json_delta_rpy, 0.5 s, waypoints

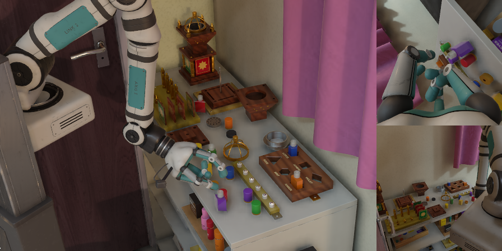R 300 -413 99, 30 -81 -50, 84 48 -27, 30, tips 0 -27 147, -21 7 88, -10 -13 112, -15 21 147, -39 -13 146. Base. Camera -594 -1286 1115, 57 61 -55, 69 -72 -8

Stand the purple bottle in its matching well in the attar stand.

{"arm": {"position": {"x": 0.8, "y": -2.3, "z": -40.5}, "rotation": {"roll": 0.5, "pitch": -0.3, "yaw": 0.6}, "grip": 0.20, "thumb": {"thumb_x": 0.0, "thumb_y": -0.6, "thumb_z": 0.2}, "index": {"index_x": 1.2, "index_y": -0.6, "index_z": 5.8}, "middle": {"middle_x": -1.4, "middle_y": -3.0, "middle_z": -7.2}, "ring": {"ring_x": -0.1, "ring_y": 0.0, "ring_z": 0.0}, "little": {"little_x": 0.1, "little_y": 0.0, "little_z": -0.1}}}
